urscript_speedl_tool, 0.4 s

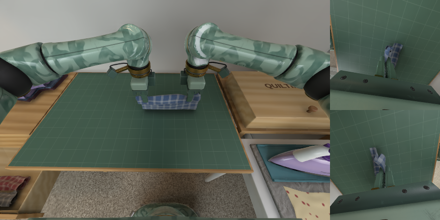R 95 350 340, -1 100 2, -1 2 -100, 4. L -78 352 338, 1 100 1, 1 -1 100, 4. Base. Head 0 52. Camera 1284, 0 78 62, 100 0 0

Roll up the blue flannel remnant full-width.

speedl(in_tool([-0.001, 0.069, -0.083, 0.05, -0.01, 0.00]), a=5) # right
rq_move(255) # right
speedl(in_tool([-0.002, -0.068, -0.080, -0.05, 0.00, -0.01]), a=5) # left
rq_move(255) # left
set_base([0.000, 0.000, 0.000])
set_head([0.00, 0.00])
